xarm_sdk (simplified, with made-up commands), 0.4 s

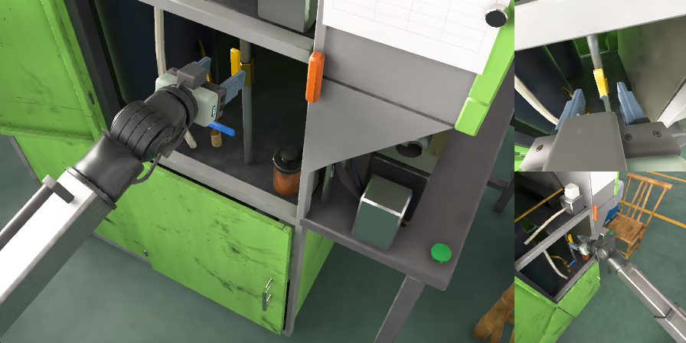R 199 1051 1112, 0 94 -34, 100 0 0, 55. Camera 574 487 1805, -27 50 -82, 88 48 0
arm.set_servo_cartesian([198.8, 1051.2, 1112.5, 179.6, -70.1, 90.2])
arm.set_gripper_position(498)

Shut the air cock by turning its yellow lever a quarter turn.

arm.set_servo_cartesian([197.5, 1091.6, 1110.1, 179.6, -70.1, 90.2])
arm.set_gripper_position(217)
